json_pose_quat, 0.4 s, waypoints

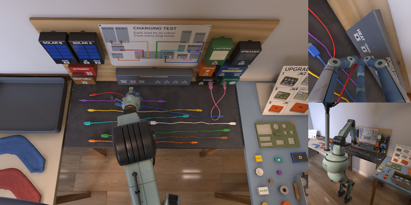R 603 183 861, 83 10 -55, 37 -83 41, 2, tips 0 -12 145, 3 2 141, -8 9 145. Base. Camera 172 38 1877, 35 3 -94, 9 -100 1
{"arm": {"position": [0.603, 0.183, 0.861], "rotation": [0.095, 0.837, 0.275, 0.464], "gripper": 0.002, "thumb": [0.000, -0.012, 0.145], "index": [0.003, 0.002, 0.141], "middle": [-0.008, 0.009, 0.145]}, "base": [0.000, 0.000, 0.000]}

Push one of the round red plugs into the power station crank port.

{"arm": {"position": [0.626, 0.188, 0.856], "rotation": [0.089, 0.835, 0.283, 0.464], "gripper": 0.000, "thumb": [0.000, -0.001, 0.139], "index": [-0.005, -0.003, 0.136], "middle": [0.005, -0.003, 0.135]}}
